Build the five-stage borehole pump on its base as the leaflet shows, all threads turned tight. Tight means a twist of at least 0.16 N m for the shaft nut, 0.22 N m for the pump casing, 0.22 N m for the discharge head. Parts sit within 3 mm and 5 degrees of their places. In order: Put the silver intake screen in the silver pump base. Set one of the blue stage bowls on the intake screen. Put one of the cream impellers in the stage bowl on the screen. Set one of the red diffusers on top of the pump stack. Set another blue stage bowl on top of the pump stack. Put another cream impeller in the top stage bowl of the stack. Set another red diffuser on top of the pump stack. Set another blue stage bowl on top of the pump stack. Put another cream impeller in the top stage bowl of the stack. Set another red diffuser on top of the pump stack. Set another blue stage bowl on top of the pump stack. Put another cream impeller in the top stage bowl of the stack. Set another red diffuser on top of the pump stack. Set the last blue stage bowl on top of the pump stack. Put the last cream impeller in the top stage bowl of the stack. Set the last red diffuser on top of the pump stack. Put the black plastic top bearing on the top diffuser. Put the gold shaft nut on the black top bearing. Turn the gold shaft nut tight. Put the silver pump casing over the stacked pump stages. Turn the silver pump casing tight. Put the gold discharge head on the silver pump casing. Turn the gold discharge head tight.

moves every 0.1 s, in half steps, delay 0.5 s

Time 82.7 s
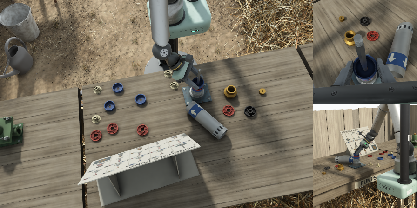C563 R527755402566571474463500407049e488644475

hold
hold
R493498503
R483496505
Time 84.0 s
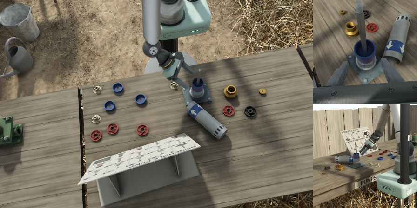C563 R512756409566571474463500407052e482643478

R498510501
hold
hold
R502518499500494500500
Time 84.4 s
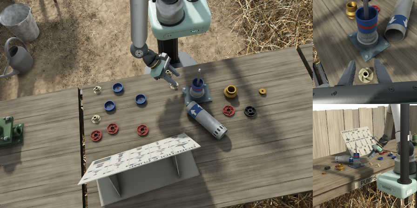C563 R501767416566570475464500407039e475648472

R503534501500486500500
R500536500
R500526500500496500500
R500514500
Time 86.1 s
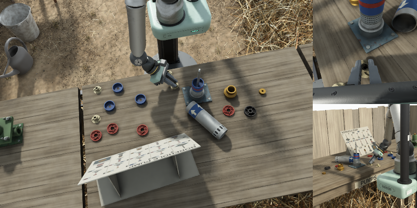C563 R501777416568571480472500404014e472653465

R527404487
R529400486500504500500
R528400484
R532400482499504498500
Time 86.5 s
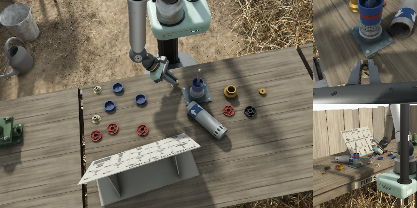C563 R502766415567571479471500404014e477647472

R534402482
R541408479500502500500
R547416474500504500500
R557438470
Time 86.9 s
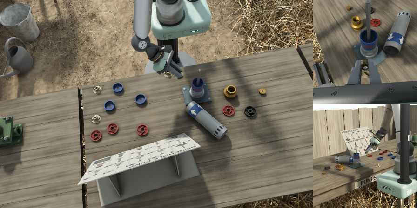C563 R508745412566571477468500405014e486639487

R558464467499504498500
R544492475
R525508487
R510508494
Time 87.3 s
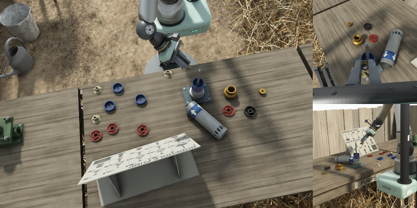C563 R517724407566571476465500406014e492635497

hold
R500500500
hold
R500502500
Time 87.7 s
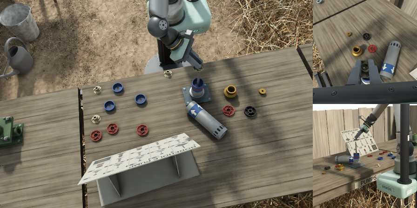C563 R526721402566571474463500407014e494635496

R500510500
R498518501
R498522501
R500522500
R500524500
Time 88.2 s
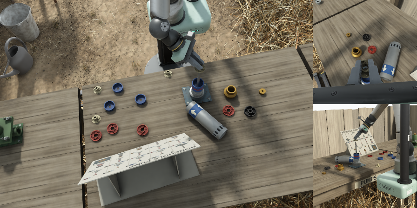C563 R527721402566571474463500407014e494635496

R500528500
R500536500
R500546500
R500556500
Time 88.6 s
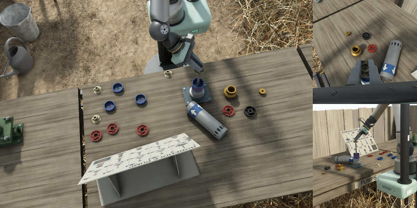C563 R526726402566571474464500407014e493636493

R500562500
R500564500
R500564500
R500560500
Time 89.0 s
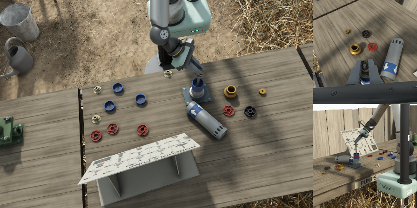C563 R527732402566570474464500407014e492637490

R500554500
R500542500
R498532501
R500526500
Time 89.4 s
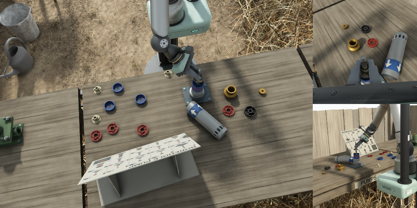C563 R527744402567570474464500407014e490640482

R499522498
R498520501
hold
hold
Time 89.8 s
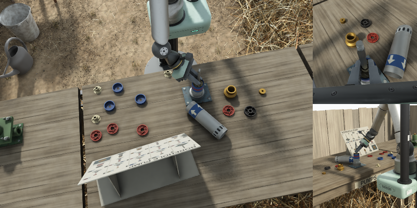C563 R527752402566570474464500407014e489643477

R498514501
R498508501
R498506501
R498504501502500504510
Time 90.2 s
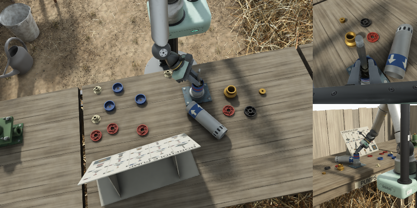C563 R527753402567569474464500407014e488643476

R498502501502500504507
hold
hold
R499498498
R496490500
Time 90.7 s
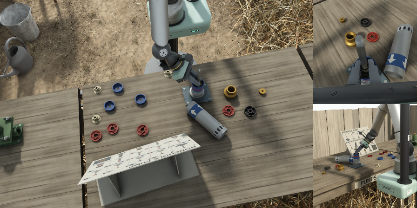C563 R527753402567570474464500407014e488643476

R488480503500500500540
R468474507500500500540
R449476508500500500538
R427492502
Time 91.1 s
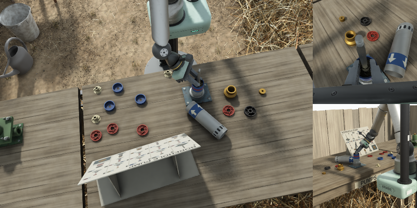C563 R526753402566571474463500407021e489643477

R413512493
R409526475502502499500
R414528456e455534454
R424526438500502500500e456540447
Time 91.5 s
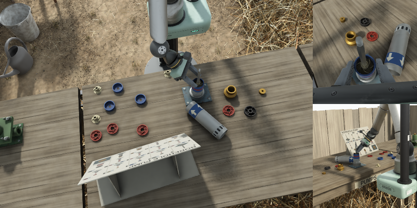C563 R521749403566571474464500407070e488641481

R432522426e463544444
R438520420
R436522420
R434526426500502500500
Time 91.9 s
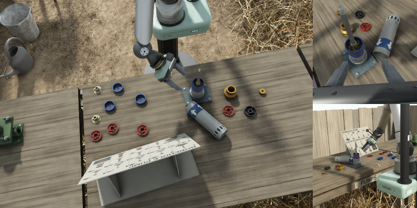C563 R503751400566571474463500407070e480646474

R433530428
R430534432498502501500
R430538436498502501500
R437538444
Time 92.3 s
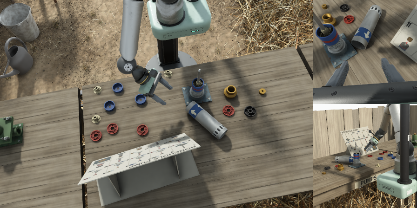C563 R488756384566571474462500407070e472657461

R448538453
R466532471
R481524486
R493512494
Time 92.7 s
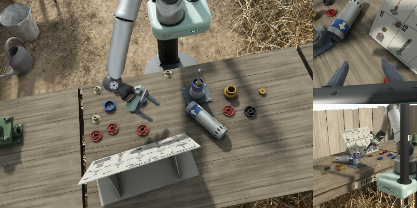C563 R473763368565571473462500408070e464672450

hold
R500500500
hold
R500502500
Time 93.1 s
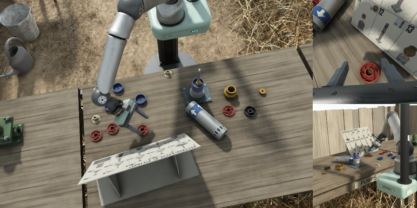C563 R463771360565571473461500408070e460683445

R499518498
R499534498
R499536498
R499526498
R500514500
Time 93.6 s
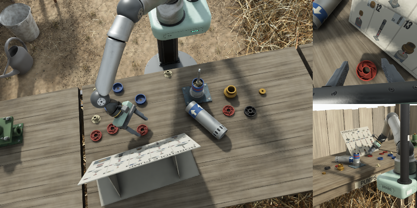C563 R462771359565571473461500408070e460683444

R500504500
hold
hold
R500500500500500500464
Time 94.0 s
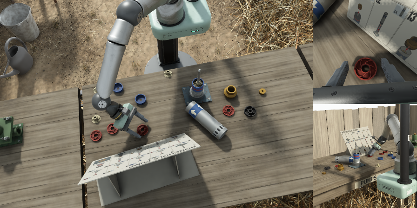C563 R462778359565571473461500408070e459687443

hold
hold
hold
R500498500
R501488502
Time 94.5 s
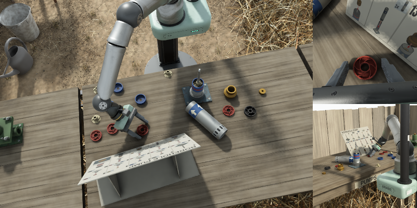C563 R462779359565571473461500408070e458688443

R504476505
R517458510
R532444519
R548436532
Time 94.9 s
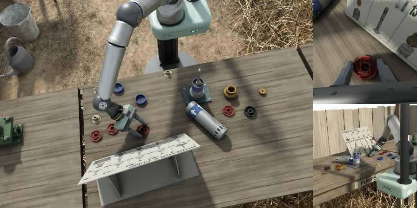C563 R462779359565571472461500408051e458688443

R559436543
R567436546
R569438545
R563434543502498499500
